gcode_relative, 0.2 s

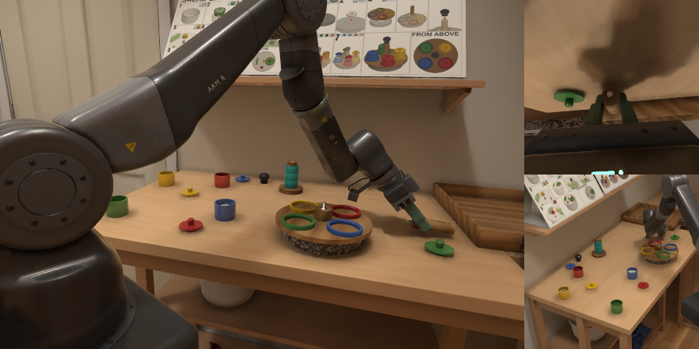R 722 -260 889, 26 -63 -73, 92 38 0, 26. Base. Camera -36 -376 1168, 76 60 -25, 62 -78 3

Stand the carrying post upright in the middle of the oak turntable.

G91 G1 X-1.8 Y1.6 Z23.2 A6.1 B3.0 C0.7 S14.4
